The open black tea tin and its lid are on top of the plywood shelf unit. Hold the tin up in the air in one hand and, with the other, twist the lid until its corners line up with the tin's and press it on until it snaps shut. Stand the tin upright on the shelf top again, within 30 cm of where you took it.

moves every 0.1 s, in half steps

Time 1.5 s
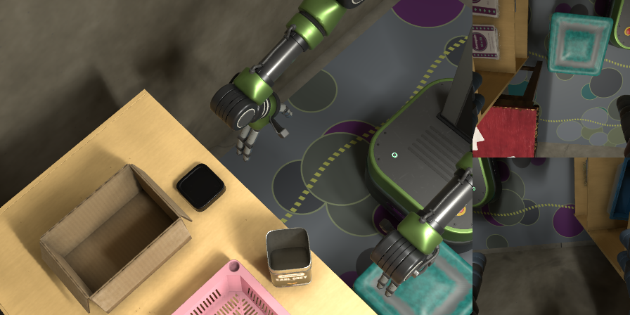C565 R478869433500600500427500432126t500425646i512574647m488574647e525783477 L553869352500600500573500568126t500575645i512426647m488426647e600783396

R504498503t500501500i500499500m500499500 L504498503t500499500i500501500m500501500
R500496498498502502500t500509500i500491500m500491500 L500496500499498504500t500491500i500509500m500509500
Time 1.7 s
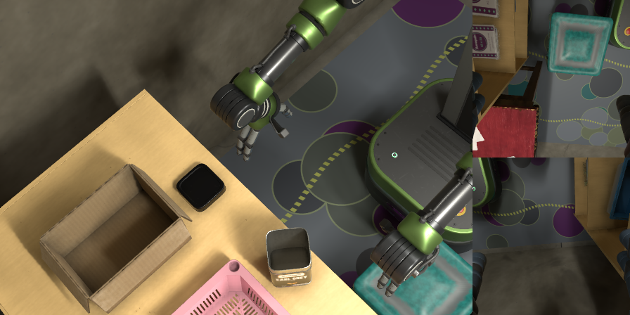C565 R478869433500600500427500432126t500426646i512573647m488573647e525783477 L553869352500600500573500568126t500574646i512427647m488427647e600783396

R499494494493506503500t500512500i500488500m500488500 L494492497500498510500t500488500i500512500m500512500
R493488483485514506500t500511499i500489499m500489499 L483488491503494521500t500489500i500511500m500511500
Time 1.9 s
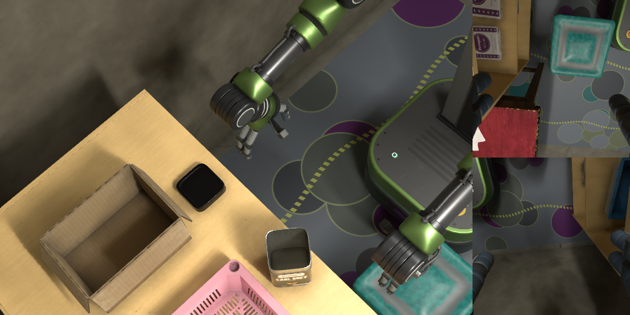C565 R478869432499600498425498434111t500435646i512563647m488563647e525783477 L552869352497600500573502569112t500565646i512436647m488436647e601783396

R488480474474522510500t500508500i500495500m500495500 L474482488504490535500t500489500i500511500m500511500
R484470463464532512500t500508501i500494501m500494501 L464472484506486548500t500496501i500503501m500503501
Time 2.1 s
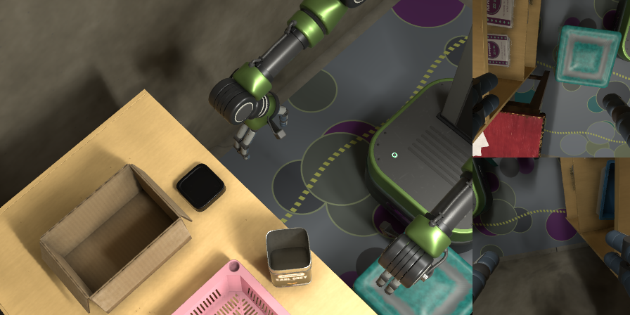C565 R476867429496599490421491440103t500440646i512560647m488560647e526785479 L549868350486599501570509571100t500559646i512442647m488442647e603785396

R483456457457538515500t500503500i500496500m500496500 L459460481506484560500t500485501i500511501m500511501
R485440455453544515500t500508501i500493501m500493501 L456448483507482566500t500499500i500501500m500501500
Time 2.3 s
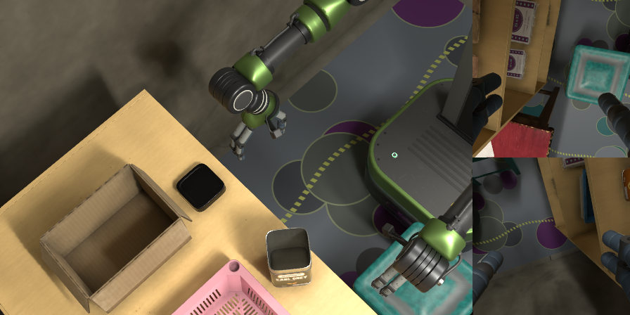C565 R474863425489597478415480451097t500443646i512557647m488557647e529790483 L545864348469595502564519575090t500553647i512446648m488446648e607788397

R491428458451544514500t500520500i500485501m500485501 L460438485507480568500t500489500i500509500m500509500
R496414463451544512500t500503500i500498500m500498500 L465424492509480568500t500503499i500497499m500497499
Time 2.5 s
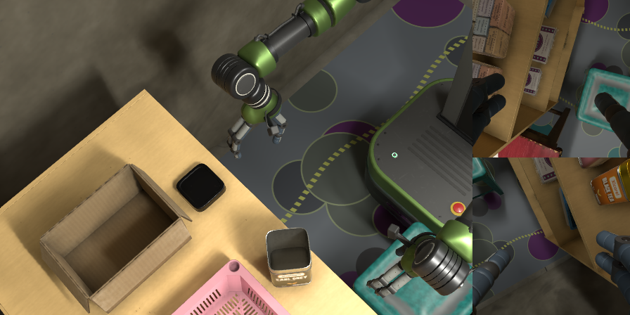C565 R473857421482592466410470467078t500454647i512549648m488549648e533794488 L540858347450587502554530579085t500551647i512448648m488448648e613792398

R500404465451544512500t500493499i500505499m500505499 L470412497509480568500t500492500i500506500m500506500
R503394468452544508500t500488499 L475400502509482566500t500506499i500497499m500497499
